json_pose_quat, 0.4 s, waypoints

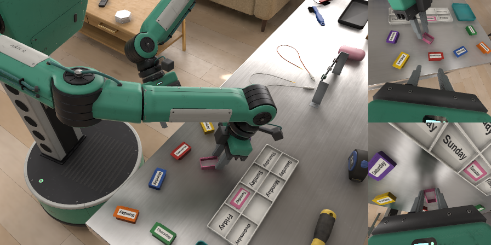R 729 -142 22, -29 -18 -94, 54 -84 0, 30. L 571 -99 60, 58 -34 -74, -52 -86 -1, 44. Camera 858 -608 727, -29 58 -76, 90 43 -1
{"right": {"position": [0.729, -0.142, 0.022], "rotation": [0.048, 0.944, 0.280, -0.168], "gripper": 0.030}, "left": {"position": [0.571, -0.099, 0.060], "rotation": [0.093, 0.899, -0.251, 0.348], "gripper": 0.044}}

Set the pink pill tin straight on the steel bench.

{"right": {"position": [0.731, -0.135, 0.022], "rotation": [0.086, 0.854, 0.490, -0.149], "gripper": 0.023}, "left": {"position": [0.571, -0.098, 0.060], "rotation": [0.095, 0.898, -0.255, 0.347]}}
